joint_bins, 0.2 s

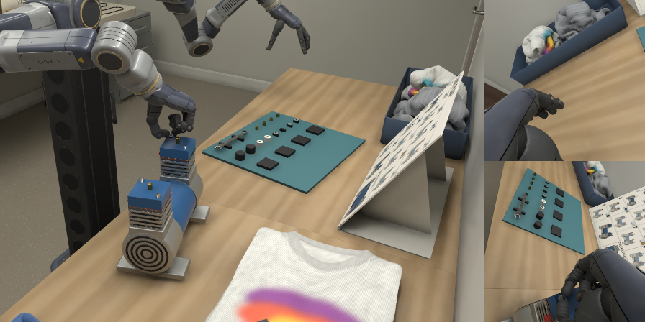R joints 90 84 -85 107 112 -70 -47, 384 -299 974, 0 0 -100, 50 87 0, 0, tips 18 35 106, 19 56 109, 6 44 68, -10 41 61, -21 40 55. L joints 93 47 -52 116 49 -98 5, 374 447 975, 0 0 -100, -97 -26 0, 96, tips 15 12 123, 21 -106 124, 4 -106 125, -13 -107 122, -28 -104 102. Torso joints 556. Base. Camera 857 -1070 1425, -33 81 -49, 91 40 5

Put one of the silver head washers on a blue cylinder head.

128 127 127 128 127 128 128 0 128 128 128 128 128 128 128 128 128 128 128 128 128 128 128 128 128 128 128 128 128 128 255 128 128 128 128 128 128 128 128 128 128 128 128 128 128 128 128 128 128 128
